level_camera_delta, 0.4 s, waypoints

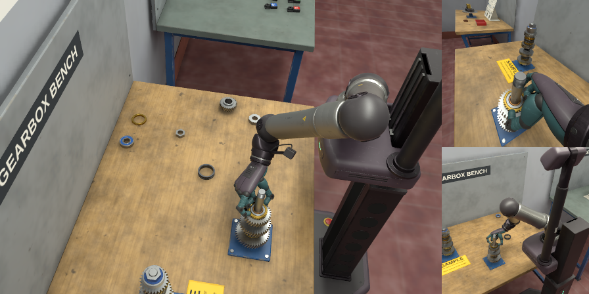R 172 1061 673, 30 87 -39, -80 0 -60, 32, tips 16 15 108, 16 79 109, 6 45 63, -10 43 56, -22 42 51. Base. Camera 1236, 5 76 65, 100 -6 0

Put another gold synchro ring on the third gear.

R500501500500500500527t499480516i498529514m500500506r500498506l501498503 B500500500
